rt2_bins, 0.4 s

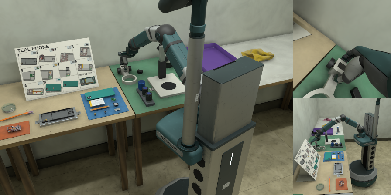R 773 -28 41, 4 14 -99, 97 -26 0, 51, tips 15 14 124, 21 80 125, 4 80 125. Base. Camera -702 820 947, 68 -47 -56, -58 -81 -2

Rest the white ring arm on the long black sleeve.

0 128 127 128 128 128 128 156 128 131 128 128 124 128 128 124 128 128 128 128
